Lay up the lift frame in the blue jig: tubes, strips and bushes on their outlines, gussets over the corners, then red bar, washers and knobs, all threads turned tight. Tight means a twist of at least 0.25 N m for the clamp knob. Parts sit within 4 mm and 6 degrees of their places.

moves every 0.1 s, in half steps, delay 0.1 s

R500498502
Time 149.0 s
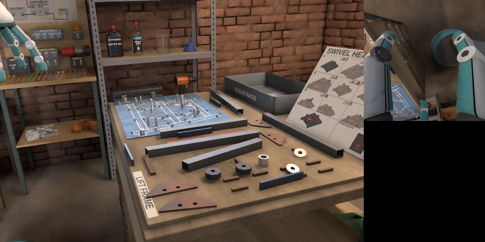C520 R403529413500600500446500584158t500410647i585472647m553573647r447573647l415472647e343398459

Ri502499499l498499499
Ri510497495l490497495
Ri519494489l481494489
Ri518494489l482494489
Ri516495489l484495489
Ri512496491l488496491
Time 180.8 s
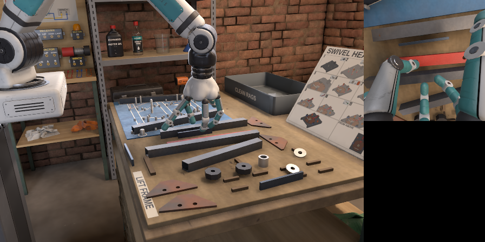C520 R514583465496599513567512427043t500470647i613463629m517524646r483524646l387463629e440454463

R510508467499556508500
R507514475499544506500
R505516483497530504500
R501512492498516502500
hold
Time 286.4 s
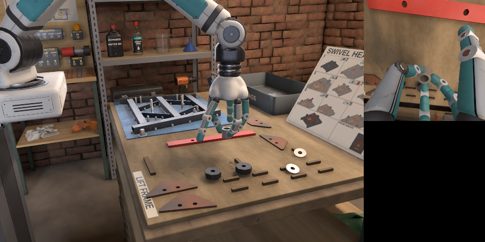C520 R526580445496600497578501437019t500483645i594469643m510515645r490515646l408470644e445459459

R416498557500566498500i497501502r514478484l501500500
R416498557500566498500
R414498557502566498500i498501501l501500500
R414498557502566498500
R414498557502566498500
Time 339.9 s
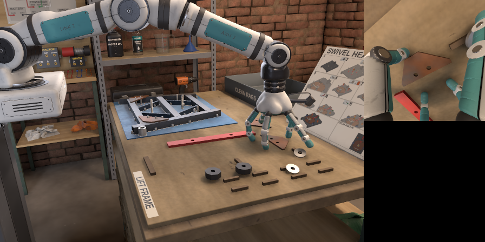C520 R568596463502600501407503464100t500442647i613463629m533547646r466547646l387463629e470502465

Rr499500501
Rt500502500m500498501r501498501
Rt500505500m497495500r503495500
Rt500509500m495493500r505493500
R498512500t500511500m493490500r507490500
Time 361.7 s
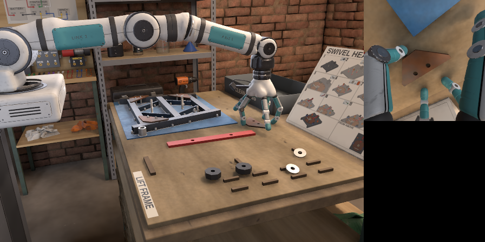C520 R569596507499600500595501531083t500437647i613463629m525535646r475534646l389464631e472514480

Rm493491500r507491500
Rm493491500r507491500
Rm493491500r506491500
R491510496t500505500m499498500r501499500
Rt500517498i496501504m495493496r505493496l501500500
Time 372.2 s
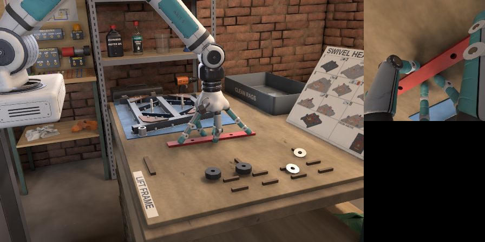C520 R523597474500600500473500596035t500475643i610464632m515521644r484521644l391464632e452462464

Rt500514493i495502504m493490495r507490495l506502505
Rt500518489i497501502m491486492r508486492l504501503
R496504499i498500501
R496496499t500520489i499500500m492485492r507485492l502500501
R496484499m494485492
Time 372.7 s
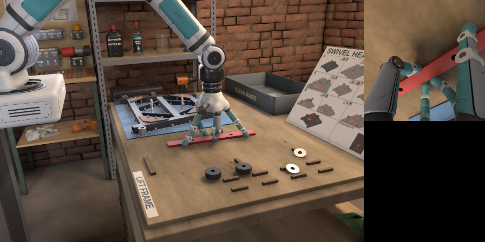C520 R523598474500600500473500596026t500478642i598468641m510518642r489518642l399467639e452463464

R496466499m496484493r505485493l503501502
R496450499m494487492r506487492l504502502
R495432507
R488422518i504499497l503501502
R481430537l505501502
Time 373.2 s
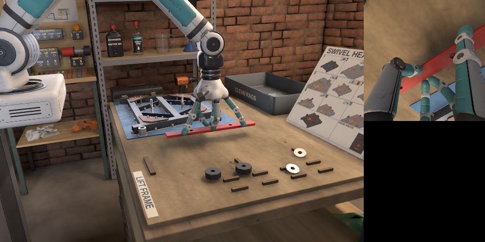C520 R522584476500600500473500596020t500481642i595469643m507516641r492516641l404469642e444456464

R471444554500498500500
R465458567
R461466576m495487492l503501502
R456476579
R456482583500498500500
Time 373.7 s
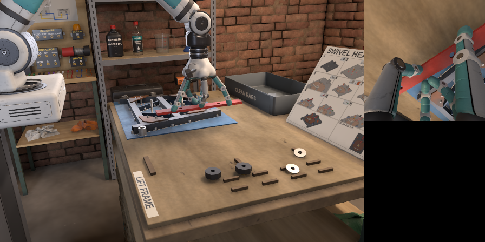C520 R514574492500600500472500596020t500481642i595469643m507516641r492516641l409470644e436450469

R453488585
R455490587
R453494589502498500500
R453496589
R453496587
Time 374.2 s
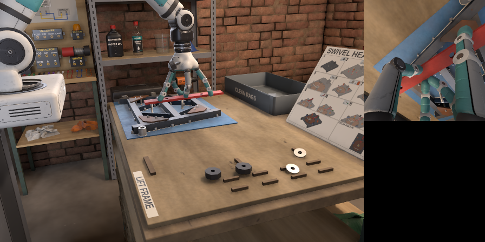C520 R501573517500600499471501596020t500481642i595469643m507516641r492516641l411471645e430448478

R456498583
R456500581500498500500
R458500580
R459502576502498500500
R461506568
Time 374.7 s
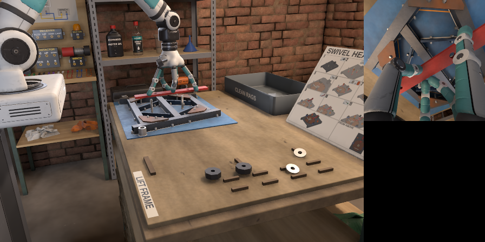C520 R488574543500600499470501595020t500481642i595469643m507516641r492516641l411471645e426450489

R472514550
R485520528
R494514509
hold
hold
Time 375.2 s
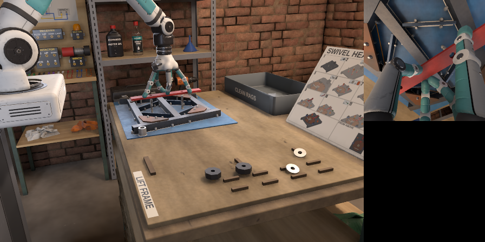C520 R484578551500600500470500595020t500481642i595469643m507516641r492516641l411471645e426453494

hold
R498500500496500501500
R500506502492498500500
R500510502494498501500
R498512500496500501500
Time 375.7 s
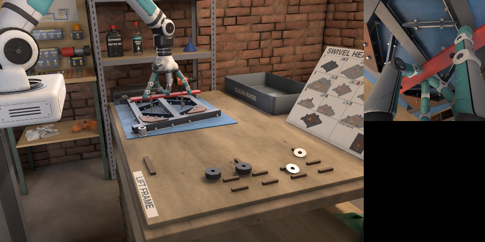C520 R484580551499600496469504595020t500481642i595469643m507516642r492516641l411471645e427455497

R498520498
R499526496
R499528496
R498524498
R498512498
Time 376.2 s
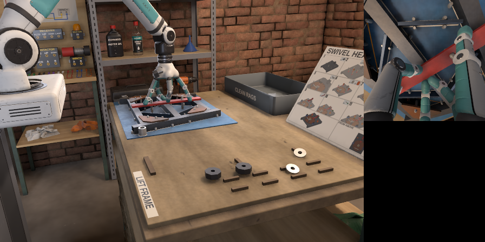C520 R484588551499600495469505595020t500481642i595469643m507516642r492516641l411471645e430458499

R498500498
hold
hold
R498498498t500515491i506498496m496489494r504489494l497499498
Rt500506497i507498495m501497499r499496499l489497494
Rt500494503i513496491m508505504r493505504l481494487
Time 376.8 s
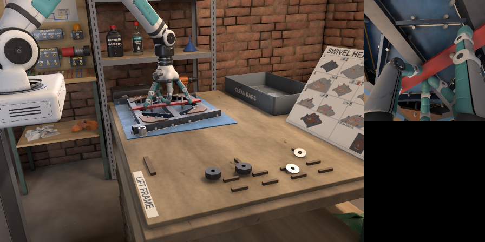C520 R484589551499600495469505595020t500481642i595469643m507515641r492515641l410470645e431459500

Rt500490504i517494486m510509505r491508505l483495488
Rt500488505m511509505r490510505l486496489
R499500496500498500500t500489504i510497491m505506502r495506502
Rt500496502m502502501r498502501
R498494498500502500500t500501500r499501501
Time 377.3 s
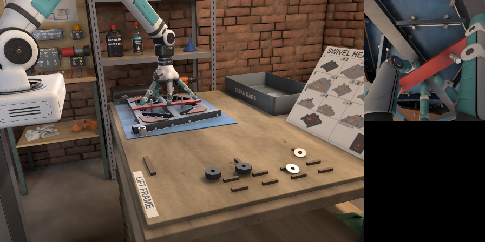C520 R484589551499600495468505595043t500470647i610464632m517524646r483523646l389464631e431459500

R498476498i504499496
R504460491500502498500t500502499
R519462465502506498500
R536474442505512497500
R546486429505516497500
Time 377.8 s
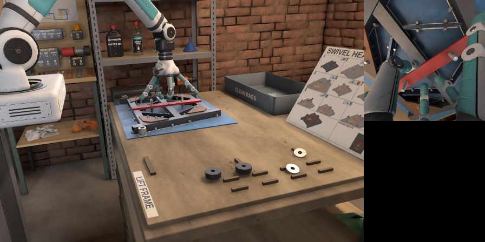C520 R486583548500600495471504596044t500471647i610465632m518524647r482524647l388464630e429455496

R547492423505518497500i504498496
R550494420505518495500
R550494418505518495500i503499497
R553496416505518495500i500500499
R553496414505520497500
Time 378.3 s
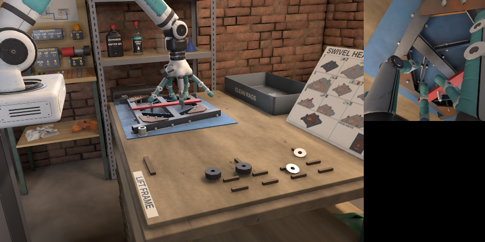C520 R501581525503600501489499599043t500471647i613463629m518524647r482524647l388464630e433452483

R555496413505520497500i501499499
R556496411505520495500i502499498
R556498411507520495500
R556498411507520495500i502500498
R556498411505520497500i501500499
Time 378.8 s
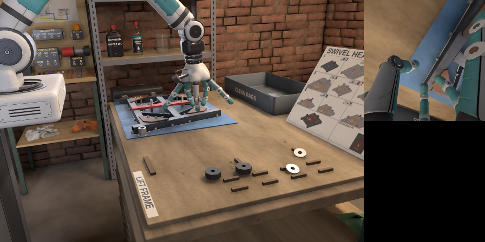C520 R517580502507600506508493599043t500471647i612463630m518524647r482524647l388464630e439453472

R556498411507520497500
R556498411507520497500
R558498411507520497500
R556500411507520497500
R556498411507518495500
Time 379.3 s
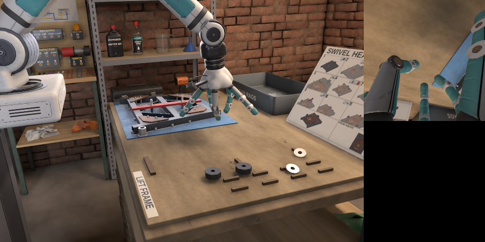C520 R532580480510599510525487596043t500471647i613463629m518524647r482524647l388464630e445456463

R556498411507520497500
R556498411509520498500
R555498413509520498500
R555500415507518497500
R553500416507518497500
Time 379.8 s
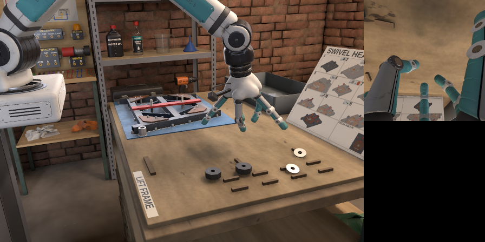C520 R550580453515598516544479587043t500471647i613463629m518524647r482524647l388464630e455466449

R552502418508518500500
R550504420508518500500
R549506422507518497500
R547508425507518497500
R542514431506516499500
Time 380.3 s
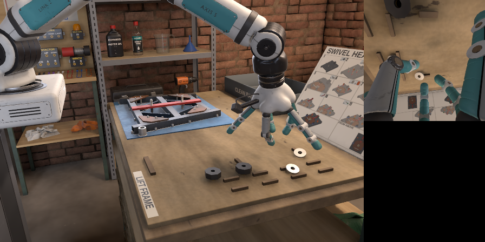C520 R565582431519596521558472577043t500471647i613463629m518524647r482524647l388464630e463481438

R532520447506512499500
R520522467504508499500
R509512485
hold
hold
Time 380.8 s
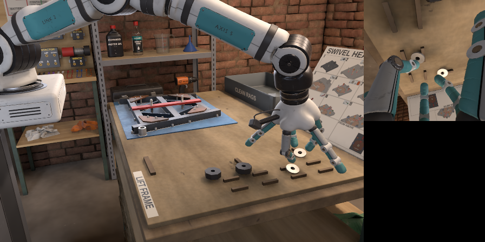C520 R572587420520595523564469570043t500471647i613463629m518524647r482524647l388464630e467491433

hold
hold
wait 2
R497498504
hold
hold
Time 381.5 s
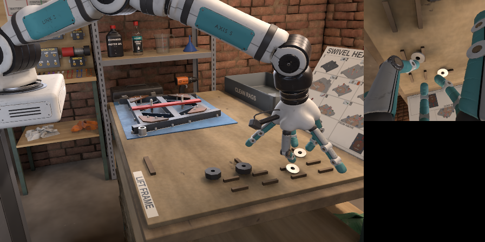C520 R571587421521595523564469571043t500471647i613463629m518524647r482524647l388464630e467491433

hold
R496500501t500503500m498497500r502497500
R496502501t500507500m496494500r505494500
R498506502t500510500m494492500r506492500
R498510502t500503499m498497499r502497499
R498516502t500513494i496501503m492490494r507490494l503501503
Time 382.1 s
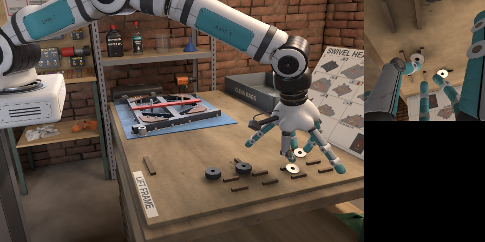C520 R571588421520595523564469571029t500478647i613463629m514519647r487518647l388464630e467491433

R498522502t500502500i501500500m498498500r502498500l500500499
R498524502t500503499i501500500m498497499r502497499l500499500
R498520502t500509494i498501502m494492495r506492495l502500501
R498510502t500499501i501500499m501500501r500500501l498499498
Rt500501500i499500500m499498499r501498499l498500498
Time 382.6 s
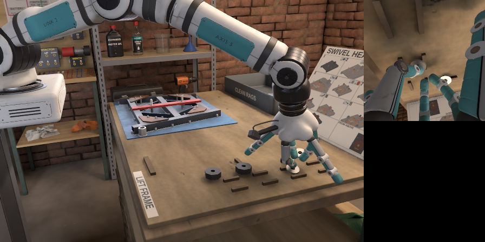C520 R571594421520595523564469571015t500486643i612464630m509513644r491513644l390464632e468494433

Rt500507497i500500499m495493496r505493496l499500499
Rt500517489i497501502m489485488r511485488l503501503
Rt500513491i496501503m491488491r509488491l506502505
R500498500t500505498i496501503m495495497r505495497l506502505
R511498496t500486508i510497491m504509506r495509506l495498496
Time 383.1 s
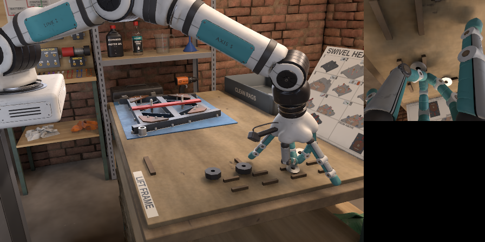C520 R571595421520595523564469571000t500495638i602467638m506505640r494505640l395466636e468495433

R523500494t500487508i512496490l495498495
R530502493
R530504493t500493504m502504502r498504502l496499497
R528494493t500498501
R521484496
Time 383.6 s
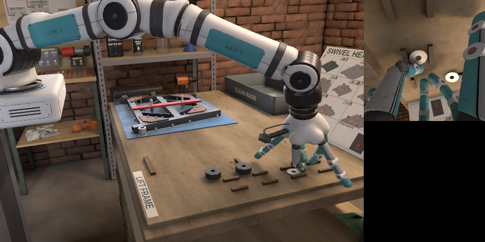C520 R579595419520595523564470571019t500482647i612464630m510514646r489514646l393465635e472509432

R511474498l496499497
R502468500l496499496
R498476502
R496490501l497499497
hold
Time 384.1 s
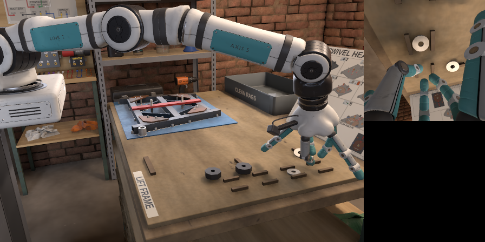C520 R581590419520595523564469571020t500482647i613463629m510514646r489514646l389464630e472511432

hold
R494482501500508502500
R488466500499516504500
R480468498497530506500
R472482497495544507500
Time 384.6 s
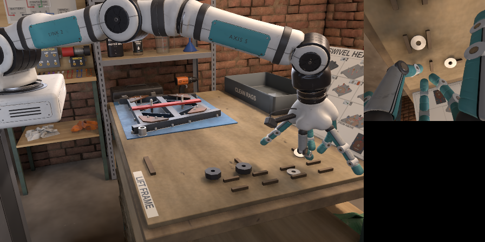C520 R580586418520596520571471565020t500482647i613463629m510514646r489514646l387464629e471506432

R468492498495550507500
R470500498495548505500
R476512497495536503500
R484518499498522502500
R492512500498510502500
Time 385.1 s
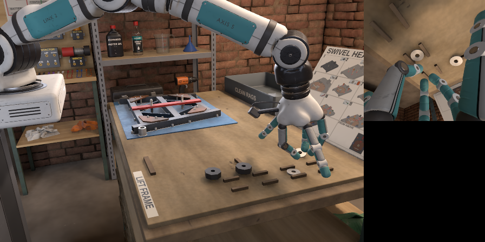C520 R573587417522597507592477531020t500482647i613463629m510514646r489514646l387464629e467489436

hold
R498496500500500500500
hold
R498500500
R498514500
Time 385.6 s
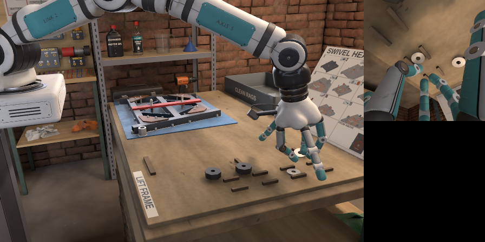C520 R573588417521597507593478530020t500482647i613463629m510514646r489514646l387464629e467489436

R496528499502502500500
R496528499
R498520500
R498514502
R498514502
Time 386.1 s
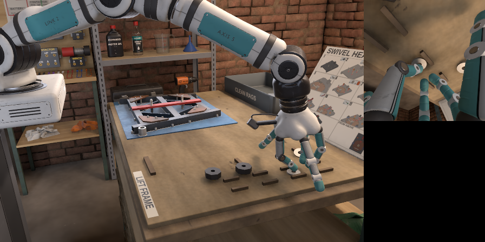C520 R573594417521597507593478529020t500482647i613463629m510514646r489514646l387464629e468493435

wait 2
R498504502
Rt500497502
Rt500496502
Rt500495503
hold
R490502498t500494503
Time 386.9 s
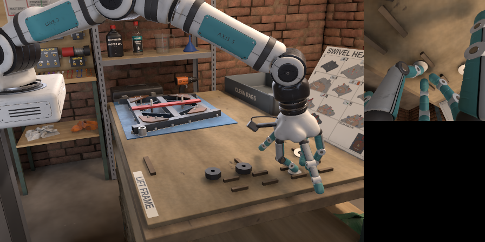C520 R573595417521597507593478529018t500485645i613463629m510514646r489514646l387464629e468494435

R476504496
R465500491t500493503
R461496491t500492504
R471486492t500492504
R484470497
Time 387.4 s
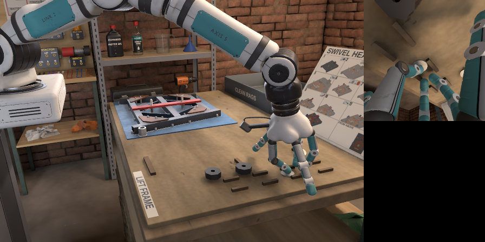C520 R567595415521597507593477529019t500483646i613463629m510514646r489514646l387464629e466487435

R494466499t500499500
R498480500t500504498
hold
hold
Rt500502499
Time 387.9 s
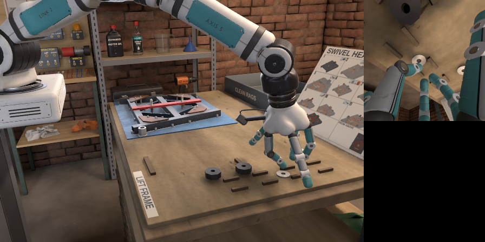C520 R565590415521597507593478529021t500480648i613463629m510514646r489514646l387464629e464484435

R499490504
R504474511
R516466525
R530470544
R541482561500498498500
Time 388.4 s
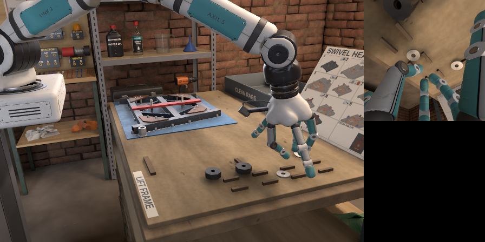C520 R569584420521597507593478529019t500482647i613463629m510514646r489514646l387464629e465484437

R548490568
R550496571498500498500
R548504568
R538510556
R525514537
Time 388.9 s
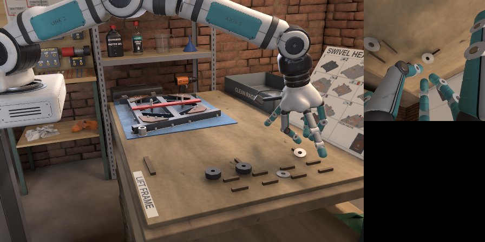C520 R583585438522597507593477530019t500482647i613463629m510514646r489514646l387464629e471496446

R514512521
hold
R498500502
hold
hold
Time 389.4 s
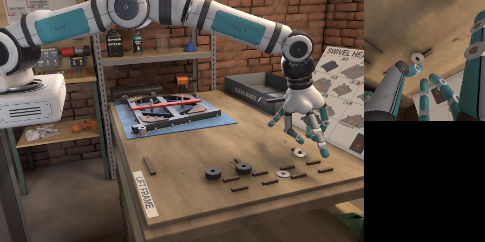C520 R585587441522597507593477530019t500482647i613463629m510514646r489514646l387464629e472499447

R498516500502500498500
R496532499
R496534499
R498526500
R498514500
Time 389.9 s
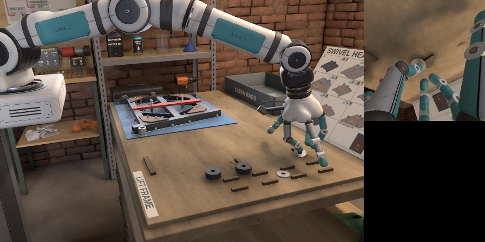C520 R585594441523597508592476530019t500483646i613463629m510514646r489514646l387464629e473503447

hold
Rt500498501
hold
R496502499
R482506497t500497501
R469508492t500496502
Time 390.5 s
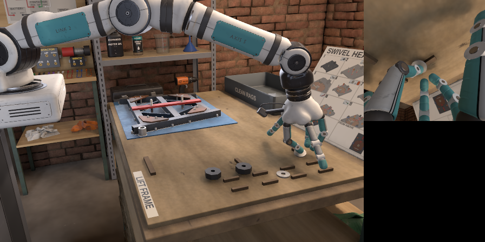C520 R584594441523597508592476530018t500485645i613463629m510514646r489514646l387464629e473501446

R463504489
R465496489t500494503
R479478494
R493464497t500498501
R498472500t500501499
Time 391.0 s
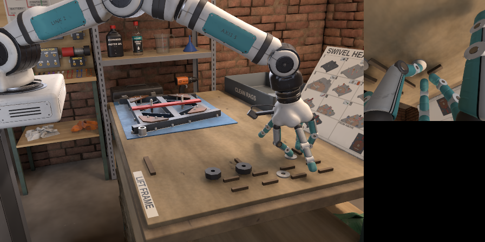C520 R577593439523597508592476529021t500480647i613463629m510514646r489514646l387464629e470492445

Rt500502499
hold
hold
R496484499502510502500t500497500m503504500r498504500
R496470499503522505500t500493500m505506500r496506500
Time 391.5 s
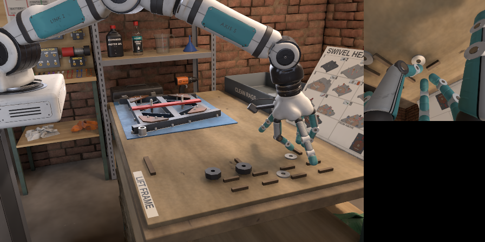C520 R577590438523597508593476529020t500481647i613463629m510514646r489514646l387464629e469490446

R496470499504536509500t500490500m506509500r494509500
R496480501508548512500t500491500m506507500r494508500
R494488499508554514500t500495500
R494492499506556513500
R494496499504560513500
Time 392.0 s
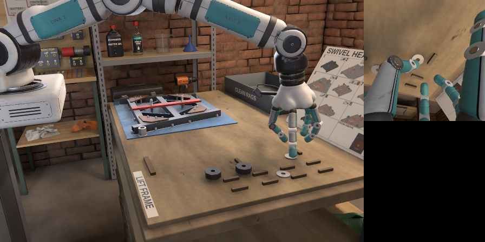C520 R576584438515599505597487482043t500470647i613463629m518523646r482524646l387464629e470492446

R494498499504562513500
R494500499504560513500
R494500499502558513500
R494504499500556512500
R494506501498552510500
